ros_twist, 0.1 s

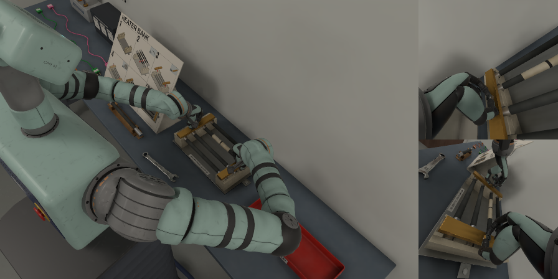R 454 -141 58, 0 -1 -100, 53 85 -1, 2, tips 15 28 90, 17 49 91, 5 36 55. L 485 89 58, -1 0 -100, -98 -22 1, 2, tips 15 -29 89, 16 -49 91, 6 -36 55. Base. Camera -108 -540 1011, 46 44 -77, 67 -74 -1

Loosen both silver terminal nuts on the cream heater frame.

right_twist: {linear: {x: -0.008, y: 0.003, z: 0.000}, angular: {x: 0.01, y: 0.00, z: 1.64}}
right_gripper: {position: 0.000}
right_thumb: {thumb_x: 0.000, thumb_y: 0.000, thumb_z: 0.000}
right_index: {index_x: 0.000, index_y: 0.000, index_z: 0.000}
right_middle: {middle_x: 0.000, middle_y: 0.000, middle_z: 0.000}
left_twist: {linear: {x: -0.003, y: 0.003, z: -0.005}, angular: {x: 0.03, y: -0.03, z: 1.46}}
left_gripper: {position: 0.000}
left_thumb: {thumb_x: 0.000, thumb_y: 0.000, thumb_z: 0.000}
left_index: {index_x: 0.000, index_y: 0.000, index_z: 0.000}
left_middle: {middle_x: 0.000, middle_y: 0.000, middle_z: 0.000}
cmd_vel: {linear: {x: 0.000, y: 0.000}, angular: {z: 0.00}}
